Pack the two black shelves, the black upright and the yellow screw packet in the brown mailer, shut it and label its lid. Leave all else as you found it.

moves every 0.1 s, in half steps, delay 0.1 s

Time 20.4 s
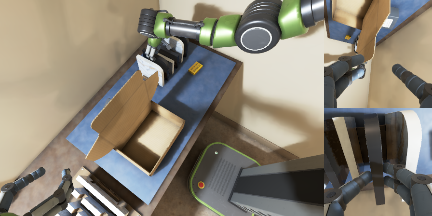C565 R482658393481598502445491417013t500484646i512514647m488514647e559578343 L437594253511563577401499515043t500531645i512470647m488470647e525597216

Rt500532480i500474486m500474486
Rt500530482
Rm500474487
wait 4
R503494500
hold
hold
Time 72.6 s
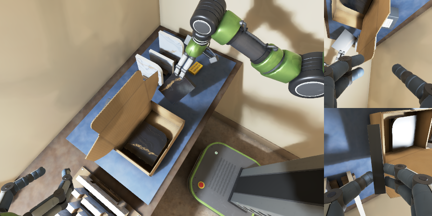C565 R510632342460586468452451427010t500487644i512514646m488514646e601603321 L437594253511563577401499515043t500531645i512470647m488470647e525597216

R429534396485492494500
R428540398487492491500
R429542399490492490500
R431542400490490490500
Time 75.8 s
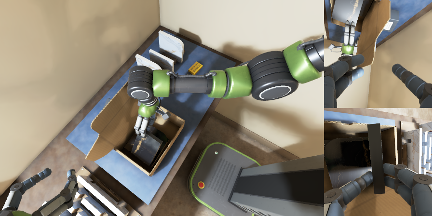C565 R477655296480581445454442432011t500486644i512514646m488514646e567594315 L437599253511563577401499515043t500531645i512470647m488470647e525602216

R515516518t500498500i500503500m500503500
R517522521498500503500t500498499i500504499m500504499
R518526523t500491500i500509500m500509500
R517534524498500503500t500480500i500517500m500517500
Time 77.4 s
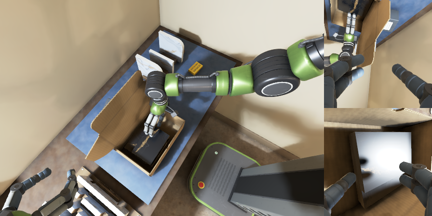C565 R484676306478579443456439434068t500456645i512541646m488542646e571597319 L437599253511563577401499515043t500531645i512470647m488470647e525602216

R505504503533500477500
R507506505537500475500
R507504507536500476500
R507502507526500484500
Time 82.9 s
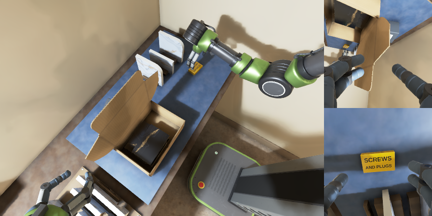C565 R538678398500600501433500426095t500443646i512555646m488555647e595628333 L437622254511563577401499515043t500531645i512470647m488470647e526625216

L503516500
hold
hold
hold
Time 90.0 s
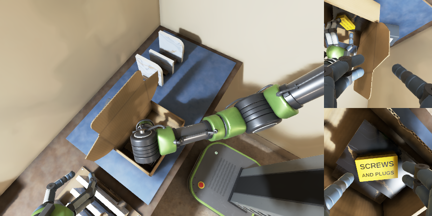C565 R480669291500600500520500402079t500451645i512547647m488547647e566619299 L437625253511563577401499515043t500531645i512470647m488470647e525629216

hold
hold
hold
R514486529497496508500t500509500i500491500m500492500 Lt500492500i500505500m500505500
R529472557494494513500t500512500i500488500m500488500 Lt500490500
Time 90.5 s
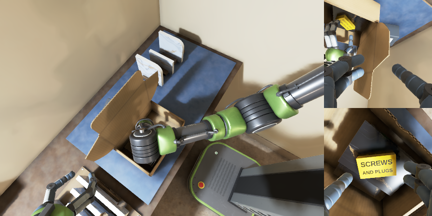C565 R480668291500600500520500402080t500450645i512548647m488548647e567620300 L437626253511563577401499515043t500531645i512470647m488470647e525629216

R546456588489492522500t500512500i500488500m500488500 Lt500495500i500505500m500505500
R555446602489490526500t500512500i500488500m500488500 Lt500495500i500506500m500506500
R558442612488488531500t500512500i500488500m500488500 Lt500499500i500501500m500501500
R559440615489486534500t500512500i500488500m500488500 Lt500491497i500506498m500506498
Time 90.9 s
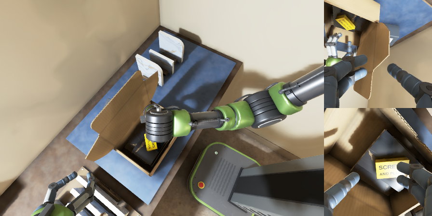C565 R487661306487599493525497403052t500465646i512534647m488534647e583629309 L437625253511563577401499515029t500523645i512477647m488477647e525629216

R558440616487486535500t500512500i500488500m500488500 Lt500499500i500503500m500503500
R558438616487486535500t500503499i500498499m500497499 Lt500493497i500507498m500507498
R554438618487486535500t500506499i500495499m500495499 Lt500488496i500511497m500511497
R549436618487486535500t500501500i500499500m500499500 Lt500502501i500500501m500500501
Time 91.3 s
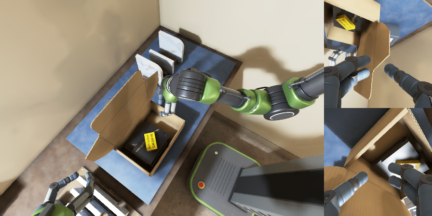C565 R496650326468593484534495406031t500476645i512524646m488524646e600635316 L437625253511563577401499515019t500517644i512482646m488482646e525629216

R536434619486484537500t500505500i500496500m500496500
R520430617486484541500t500501501i500498501m500498501 L499500504i500494502m500494502
R495430609486482541500t500502500i500499500m500498500 L479506522501498496500
R472434595487482540500t500506498i500496499m500495499 L458516542500496493500
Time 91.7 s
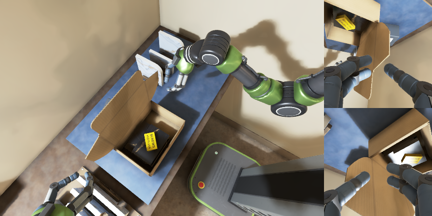C565 R501640344453584473543496410025t500479645i512521646m488521646e606636319 L437625253511563577401499515021t500519645i512482647m488482647e525629216

R458454566489482534500t500499500i500499500m500499500 L457530551501500496500
R457476536493486524500t500499500 L469538547502504501500t500501500
R472492512495492514500t500497501 L487530530502506504500
hold
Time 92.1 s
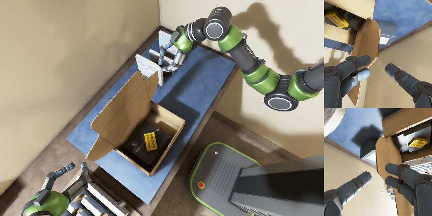C565 R493631357440570461553499415023t500480645i512520646m488519647e601634325 L430631262513562577401501516023t500521645i512480646m488480646e521627219

R500496497m500501500 L503502502
hold
hold
hold
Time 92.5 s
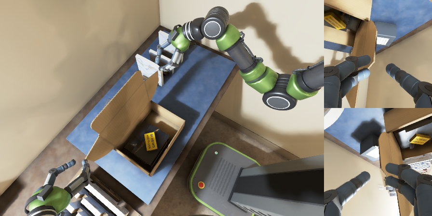C565 R492631357439569461554500416024t500479645i512520647m488520647e601634325 L430632263514562578401500517024t500521645i512480646m488480646e521627219

hold
R503500500 L501496498
R503502500
L501496498
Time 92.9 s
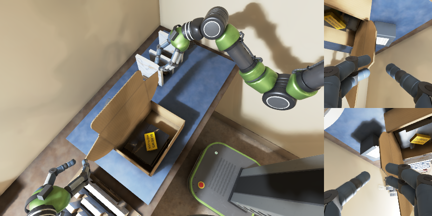C565 R492631357439569461554500416024t500479645i512520647m488520647e601634325 L429632263513562578401500517024t500521645i512480646m488480646e521627219

hold
hold
R494512488t500504500i500496500m500496500 L511510512t500496500i500504500m500504500
R486526475i500495500m500495500 L520522527i500505500m500505500
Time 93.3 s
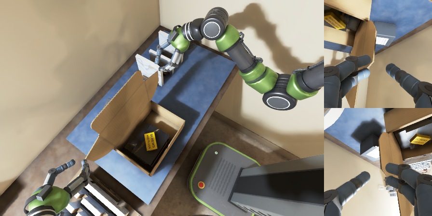C565 R492631357439569461554500416024t500479645i512520647m488520647e601634325 L429632263513562578401500517024t500521645i512480646m488480647e520627219

R479538463t500505500i500495500m500495500 L530534538t500496500
R478540462t500505500i500495500m500495500 L531536539t500496500i500505500m500505500
R483534469500502503500t500505500i500495500m500495500 L526530533500498500500t500496500i500505500m500505500
R489524478502504501500t500505500i500495500m500495500 L520520524500496500500t500496500i500505500m500505500
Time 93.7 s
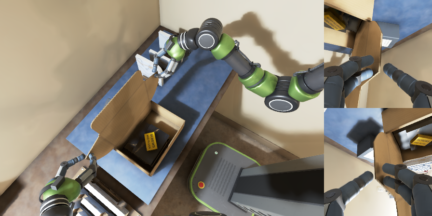C565 R488638350439569461554500416011t500486645i512514647m488514647e603635323 L434638269513562578401500517012t500516645i512486647m488486647e527630221

R499512484500510500500t500505500i500495500m500495500 L514510512500490500500t500496500i500505500m500505500
R505504489500516500500t500505500i500495500m500495500 L513504502500486500500t500496500i500505500m500505500
R514500488500526500500t500499500i500495500m500500499 L518500495500474500500t500501500i500505500m500501500
R517500483500536500500i500495500 L526500491500464500500t500501500i500505500m500499500
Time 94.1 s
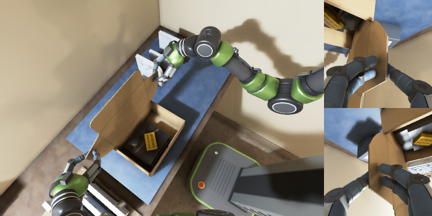C565 R487640348436569465548500412004t500488646i512509647m488511647e604635321 L435640271509562578401500511005t500513646i512491647m488490647e530631221

R522500476500546500500t500505498i500498499m500496499 L533500491500452500500t500495498i500502499m500503499
R524500473500554500500t500513495i500495497m500492498 L536500491500446500500t500488495i500505497m500508497
R523500467500558503500t500519492i500491495m500487496 L541500494500442503500t500482492i500509495m500513495
R521500463500560503500t500518491m500486494 L544500497500440503500t500483492m500514494
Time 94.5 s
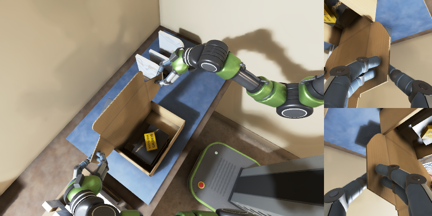C565 R491640344428569487518500402001t500489645i512503645m488511647e612636317 L441640269483562577402500478001t500512645i512497644m488490647e548635222

R518500461500552503500t500516492 L548500502502442501500t500485493
R517500458500544503500m500486494 L548500505503444502500
R513502453502536504500t500515493 L550500508505450503500i500506497
R512502448504532505500 L554502511505454506500
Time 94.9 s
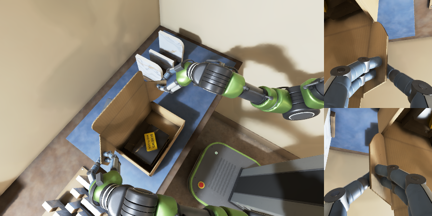C565 R494640339426567506492501400000t500490645i512503645m488509646e613636315 L447640269460561569413500450000t500511644i512498644m488491646e561637220

R509504445506526509500 L556504515507462507500
R507508444506520512500i500491496m500490496 L556508517509468511500
R507514444507514517500 L555512516511478515500i500508496m500510495
R511520446512510521500 L552518512515484520500
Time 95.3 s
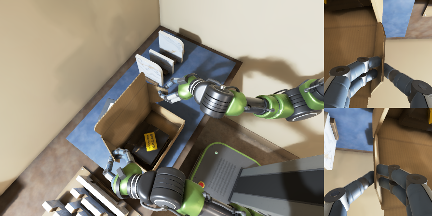C565 R495642329424561522475504403000t500491645i512506645m488505645e614636314 L457642271441554560428498431000t500510644i512496645m488494645e577635213

R516526450516506526500i500488494m500494497 L550524506519492525500m500507497
R519532455520502531500 L546530501523496531500
R525540461523500533500i500486493m500496498 L543538494525498534500t500487495i500511495m500505498
R527546468524498536500 L540542489525500537500
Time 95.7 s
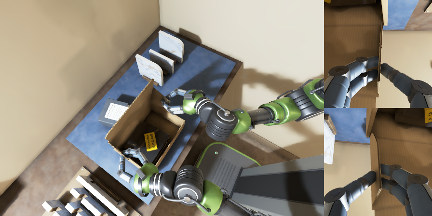C565 R498646322416544530471509405000t500490645i512508646m488504645e620637316 L464646271430536562432495427000t500510644i512495645m488495645e589631204

R528550474524498536500i500484492m500497499 L536548486525502537500
R528552478525498534500 L531550487524502536500i500513494
R524552480525498534500 L527550490522502535500
R520552482524498532500 L523550492522502535500
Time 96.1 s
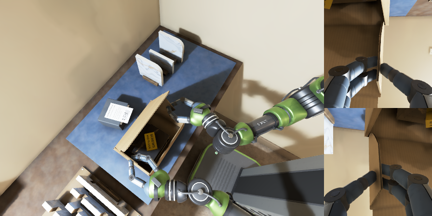C565 R503653318409520535468516407000t500490645i512508646m488504645e626636318 L470653268425511565434491425000t500510644i512494645m488496645e594629200

R518546485519496528500 L517544493520502531500
R512540489518498523500i500483491m500498499 L512538494518502527500i500514492m500504498
R511534495515498518500 L506530495514502522500
R508528499511500515500 L503526495510502517500
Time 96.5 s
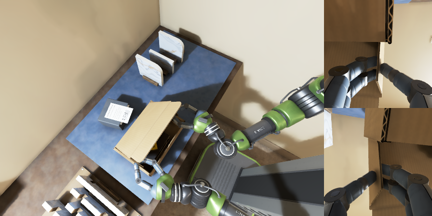C565 R505659316407503536466521408000t500490645i512508646m488504645e625636318 L473659267425493566435489425000t500510644i512494645m488496645e593629201

R507520500508500510500 L501518496506500512500
R503512500
hold
Ri500482490m500499499
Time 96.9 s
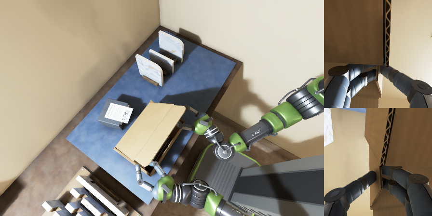C565 R506662316407495536464522409000t500491645i512508646m488504645e623636317 L473662266426486566435488425000t500510644i512494645m488496645e590631203

hold
Rt500513494i500483491 Lt500488495i500515492m500503499
R503502500t500506498i500492497m500499500
R507504497t500499500i500501500m500500501
R525502486506496492500t500498500i500502500m500502500
R550500471509490484500t500498500i500503500m500503500
R570490456497488483500t500498499i500504500m500505500
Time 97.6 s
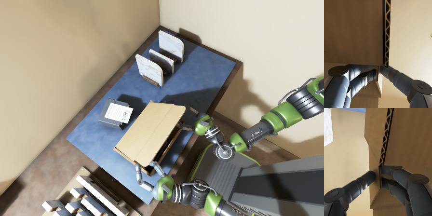C565 R508662314406497534466524409003t500487646i512509646m488505645e626636319 L473662266426486566435488425000t500510644i512494645m488495645e590631203

R576478448479490488500t500491499i500510500m500512501
R564466450458496497500t500481499i500517500m500520501 Li500516491
R548460456446502504500t500482500i500518500m500521501
R529454462438506508500t500488500
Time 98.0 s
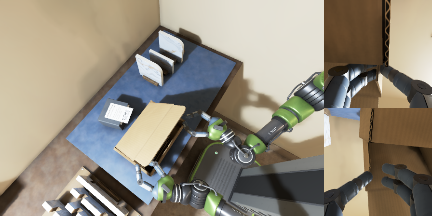C565 R520658306405507529472513405027t500475645i512521646m488519646e632635327 L473662266426485566435488425000t500510644i512494645m488495645e590631203

R516450463434510510500
R505448465434510510500
R499446467434512510500t500500501
R492446470434510510500
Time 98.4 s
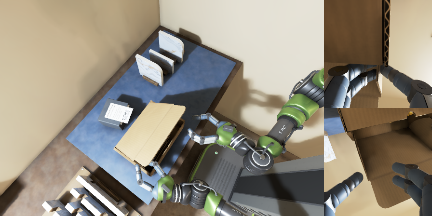C565 R523650299406513530467474409046t500468645i512531646m488530647e630635327 L473662266426485566435488425000t500510644i512494645m488495645e590631203

R490446473436510511500
R487446474436510511500
R488448475436510511500 Li500517490m500502499
R486450475434510510500
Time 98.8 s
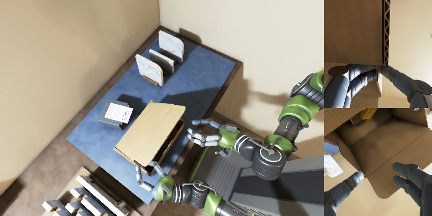C565 R521641294407519530465440428046t500468646i512531646m488531647e627636323 L473662266426485566435488425000t500510644i512494645m488495645e590631203

R483450476434510510500
R478454479434510510500
R474460482434510510500
R468468487435510508500
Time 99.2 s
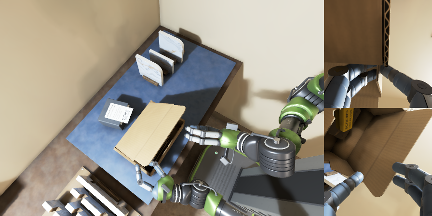C565 R518632290407525528466415460046t500468646i512531646m488531647e624636319 L473662266426485566435488425000t500510644i512494645m488495645e590631203

R464476489435510508500
R456490496444510507500
R449502503452510505500
R441516510468506504500
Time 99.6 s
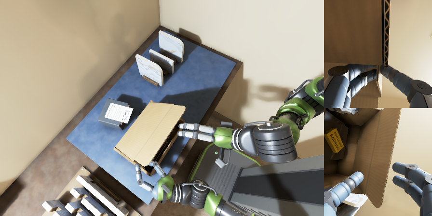C565 R512629288407529524468406492046t500468646i512531646m488531647e621637316 L473662266426485566435488425000t500510644i512494645m488495645e590631203

R437526517
R458532512493500500500
R487530501497500498500
R515530489499500494500 Lt500489495i500518490m500501500
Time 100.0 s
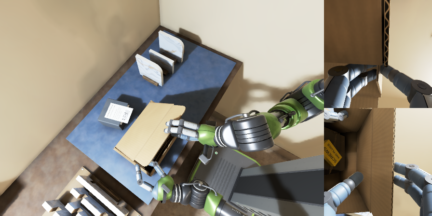C565 R502633290408531522470405507046t500468646i512531646m488531647e617637314 L473662266426485566435488425000t500510644i512494645m488495645e590631203

R530534482499500492500 L499500502
R533542481496500488500
R530550485496500485500
R525554488497498483500i500495500
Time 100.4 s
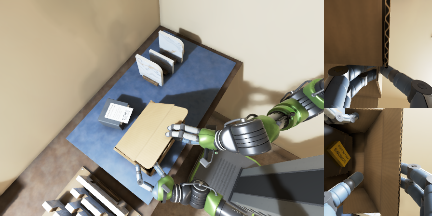C565 R505640287409536522465407509049t500468646i512535647m488532647e619637315 L473662266426486566435488425000t500510644i512494645m488495646e590631203

R517556493498498482500i500493500
R510552497495500482500i500492500m500496500
R503548502495500482500i500491499
R499540504497500483500i500491498m500494499
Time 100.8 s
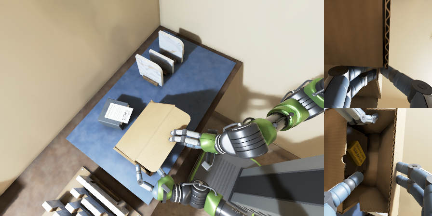C565 R508649286413545521456411511050t500468646i512534648m488535647e619637315 L473663266426486566435488425000t500510644i512494645m488495646e590631203

R495532507498500486500m500493499
R495522507498500489500m500491499
Ri500496499m500490499
Ri500502501m500488499
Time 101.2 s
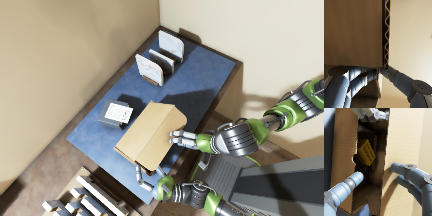C565 R507653286417551520450414512047t500468646i512527646m488537647e618637315 L473663266426486566435488425000t500510644i512494645m488495646e590631203

Ri500504501m500487499
Rm500487498
Rm500487498
Ri500502500
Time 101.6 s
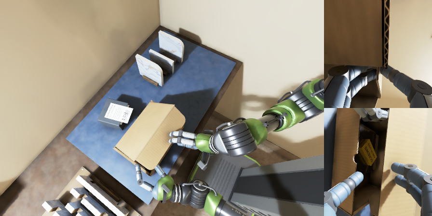C565 R507654287417552520449415512046t500468646i512530646m488532647e618637314 L473662266426486566435488425000t500510644i512494645m488495646e590631203

Ri500501500
hold
Lt500490496
Rm500494499 Lt500492497i500513493m500501500
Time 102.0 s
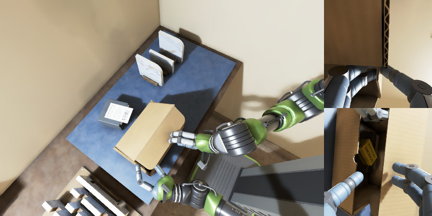C565 R507654287417552520449415512045t500468646i512531646m488528646e617637314 L473662266426486566435488425000t500510644i512494645m488495646e590631203

Rm500495499 L501496498t500497499i500505498
Rm500496499 L507496493500498500500t500501500i500499500m500499500
L523496484499494492500t500502500i500498500m500498500
Rm500497499 L541494473498488482500t500503500i500497500m500496500
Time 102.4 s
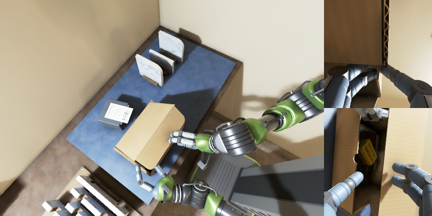C565 R507654287417553520449415512044t500468646i512531646m488528646e617637314 L474662265426486566435488425001t500512645i512493645m488495646e591630203

Rm500498500 L552498461496484475500t500503500i500496500m500495500
Rm500500501 L550500450495480472500t500510500i500490501m500488500
L530508433488476472500t500507501i500490501m500489501
Rm500501501 L505514420479472471500i500491501m500491501
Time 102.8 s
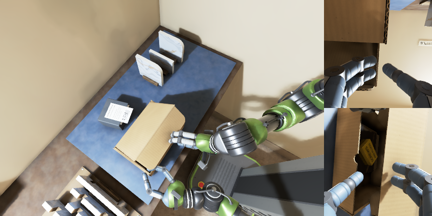C565 R507654287417553520449415512044t500468646i512531646m488527646e617637314 L482662256418501557443495418017t500520645i512485646m488485646e599624191

L470518418471470465500
Rm500502500 L441516431467472460500
Rm500503500 L414502462468480455500
Rm500503501 L398486492473492452500m500499500
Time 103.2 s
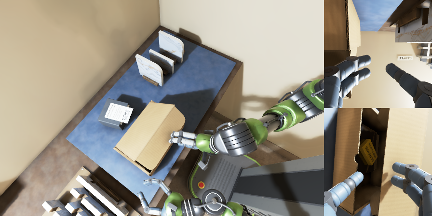C565 R507654287417553520449415512045t500468646i512531646m488528646e618637314 L474666244413529540456491411023t500521646i512480646m488481647e603625199

Rm500503501 L395468521477504449500
Rm500503501 L398454541484516450500
Rm500503501 L406444556487524449500
Rm500503501 L417438569491530447500
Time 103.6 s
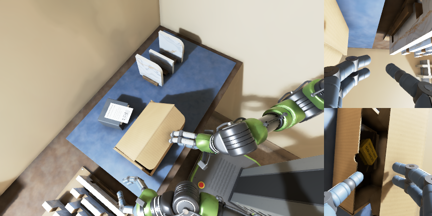C565 R507654287417553520449415512045t500468646i512531646m488530646e618637314 L456659249428557540449496414023t500521646i512480646m488480647e585633211

Rm500503501 L431436581490536444500
L453438594491538443500
Rm500503501 L480446605490540441500
L513460617487538445500
